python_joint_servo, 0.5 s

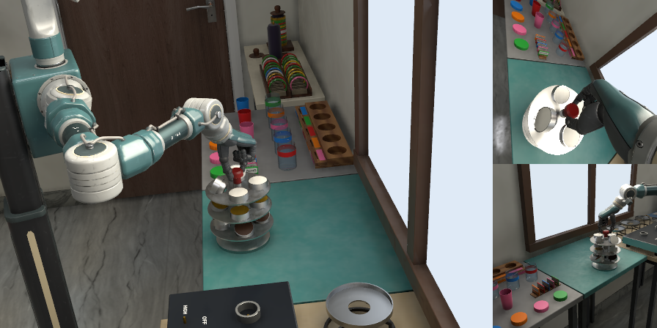R joints 74 91 -76 129 83 -52 8, 420 -263 1001, 0 -1 -100, 85 52 -1, 16, tips 16 25 125, 15 68 125, 7 44 66, -10 40 58, -21 40 53. Torso joints 706. Base. Camera 23 -1631 1745, 26 85 -46, 94 -34 -9
arm.servo_j([1.289, 1.593, -1.321, 2.254, 1.456, -0.910, 0.144])
arm.gripper.move(0.016)
arm.move_thumb(0.016, 0.025, 0.125)
arm.move_index(0.015, 0.068, 0.125)
arm.move_middle(0.007, 0.044, 0.066)
arm.move_ring(-0.010, 0.040, 0.058)
arm.move_little(-0.021, 0.040, 0.053)
torso.move(0.706)
base.move(0.000, 0.000, 0.000)

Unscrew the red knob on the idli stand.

arm.servo_j([1.335, 1.395, -1.330, 1.897, 2.092, -1.271, -1.114])
arm.gripper.move(0.001)
arm.move_thumb(0.014, 0.036, 0.122)
arm.move_index(0.016, 0.057, 0.122)
arm.move_middle(0.007, 0.045, 0.063)
arm.move_ring(-0.011, 0.042, 0.056)
arm.move_little(-0.021, 0.041, 0.051)
